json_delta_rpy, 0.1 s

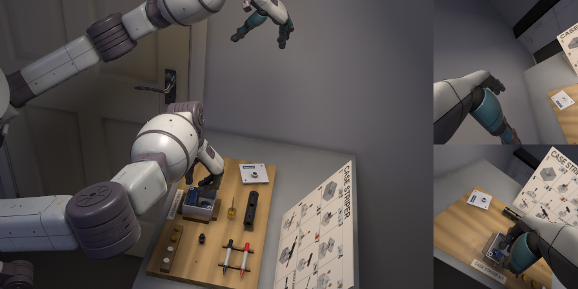R 740 -5 122, -32 14 -94, 88 -32 -35, 17, tips 22 40 153, 34 77 155, 9 77 155. L 939 195 477, -16 34 -93, -99 -4 16, 119, tips 21 14 152, 30 -130 154, 6 -130 154. Base. Camera 548 -1090 1157, 17 76 -63, 98 -17 6

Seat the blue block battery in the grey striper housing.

{"right": {"position": {"x": 0.0, "y": 0.0, "z": -3.7}, "rotation": {"roll": -0.1, "pitch": 0.2, "yaw": -0.3}, "grip": 0.16}}
